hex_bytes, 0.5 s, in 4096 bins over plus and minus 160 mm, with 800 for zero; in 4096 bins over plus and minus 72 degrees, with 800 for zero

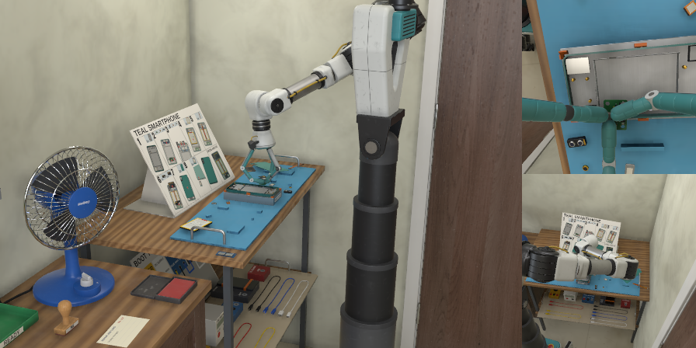R 21 773 2129, 8 99 -7, -57 10 81, 4, tips 0 -8 166, 8 4 167, -7 4 167. Base. Camera 809, 0 32 95, 100 -1 0

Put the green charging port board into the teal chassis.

7F66D186181F7EA7B6FFF800800800800800800800800800800800800
